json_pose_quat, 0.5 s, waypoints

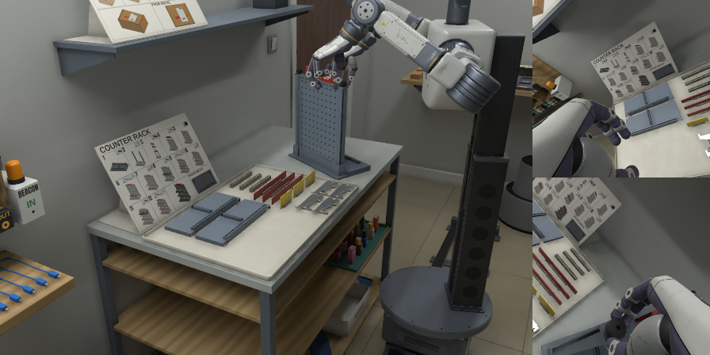R 418 33 368, 0 0 -100, 100 -4 0, 19, tips 15 29 124, 24 65 126, 6 62 125, -10 43 56, -22 41 51. L 450 461 457, 0 0 -100, -100 7 0, 33, tips 15 -23 125, 24 -70 125, 6 -71 125, -10 -40 66, -21 -39 59. Base. Camera 364 1865 791, 17 -90 -40, -98 -18 -2
{"right": {"position": [0.418, 0.033, 0.368], "rotation": [0.000, 0.723, 0.691, 0.000], "gripper": 0.019, "thumb": [0.015, 0.029, 0.124], "index": [0.024, 0.065, 0.126], "middle": [0.006, 0.062, 0.125], "ring": [-0.010, 0.043, 0.056], "little": [-0.022, 0.041, 0.051]}, "left": {"position": [0.450, 0.461, 0.457], "rotation": [0.000, -0.681, 0.732, 0.001], "gripper": 0.033, "thumb": [0.015, -0.023, 0.125], "index": [0.024, -0.070, 0.125], "middle": [0.006, -0.071, 0.125], "ring": [-0.010, -0.040, 0.066], "little": [-0.021, -0.039, 0.059]}, "base": [0.000, 0.000, 0.000]}

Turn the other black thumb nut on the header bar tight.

{"right": {"position": [0.418, 0.034, 0.368], "rotation": [-0.002, 0.397, 0.918, -0.003], "gripper": 0.028, "thumb": [0.015, 0.024, 0.124], "index": [0.023, 0.069, 0.126], "middle": [0.006, 0.067, 0.125], "ring": [-0.011, 0.042, 0.056], "little": [-0.021, 0.041, 0.051]}, "left": {"index": [0.024, -0.070, 0.126], "middle": [0.006, -0.070, 0.126], "little": [-0.021, -0.039, 0.060]}}
